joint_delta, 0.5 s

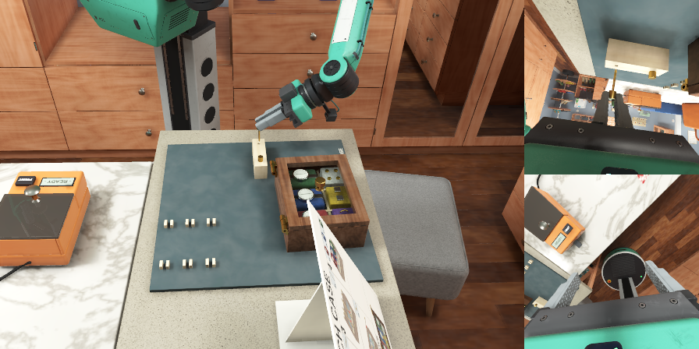R joints 114 8 -91 77 -67 97 -109, 574 59 347, 0 0 -100, 0 -100 0, 110. L joints 75 134 -105 118 152 -60 74, 223 527 111, 48 -67 -57, 82 58 1, 10. Torso joints 661. Base. Camera 1043 1043 796, -64 -40 -66, -54 84 1

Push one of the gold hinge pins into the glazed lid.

R500500500501500500500500 L381473663551302494523490 B500500500
